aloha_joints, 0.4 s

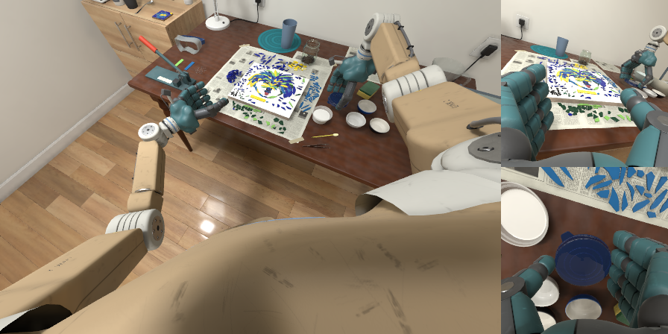R joints 44 48 39 39 -93 7, 570 -619 62, 0 2 -100, 86 -51 -1, 86, tips 0 -60 180, 43 52 184, 14 52 184, -14 52 184, -43 52 184. L joints 26 1 65 93 -56 18, 657 -45 127, 45 -89 0, -84 -43 33, 112, tips 0 71 180, 43 -67 184, 14 -67 184, -14 -67 184, -43 -67 184. Torso joints 485. Camera 89 -24 612, 42 -14 -90, -31 -95 0
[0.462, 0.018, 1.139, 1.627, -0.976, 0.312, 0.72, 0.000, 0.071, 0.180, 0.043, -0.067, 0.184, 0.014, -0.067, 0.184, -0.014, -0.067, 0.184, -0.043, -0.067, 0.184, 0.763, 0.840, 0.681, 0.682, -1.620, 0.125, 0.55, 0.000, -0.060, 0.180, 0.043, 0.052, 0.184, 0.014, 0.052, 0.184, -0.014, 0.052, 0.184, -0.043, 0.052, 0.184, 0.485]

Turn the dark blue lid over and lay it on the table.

[0.432, 0.003, 1.168, 1.623, -0.925, 0.386, 0.71, 0.000, 0.070, 0.181, 0.043, -0.067, 0.184, 0.014, -0.067, 0.184, -0.014, -0.068, 0.184, -0.043, -0.067, 0.184, 0.765, 0.821, 0.641, 0.659, -1.573, 0.107, 0.46, 0.000, -0.050, 0.180, 0.043, 0.048, 0.184, 0.014, 0.048, 0.184, -0.014, 0.049, 0.184, -0.043, 0.048, 0.184, 0.485]
